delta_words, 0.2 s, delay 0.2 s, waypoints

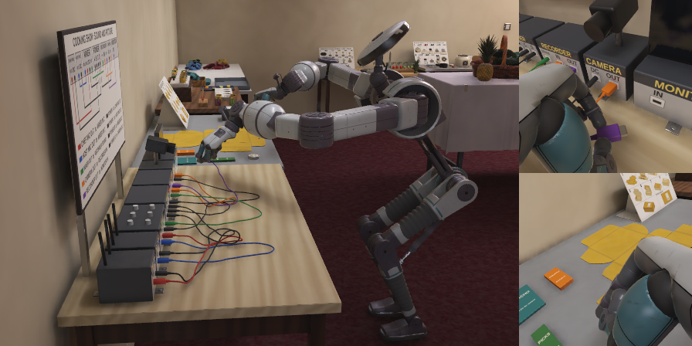R -34 519 2568, -51 78 -35, -57 0 82, 0, tips 30 54 100, 26 60 154, 9 54 93. L -224 630 2146, -33 92 22, 54 0 84, 3, tips 23 -43 132, 26 -78 136, 9 -56 78. Base. Camera 702, 0 30 95, 100 0 0

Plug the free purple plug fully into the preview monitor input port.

R right 0 tipaway 0t501502501i500500500m500500500 L left 10 down 5 away 4 ccw 9 close 3t503482491i503520489m500501499 B500500500
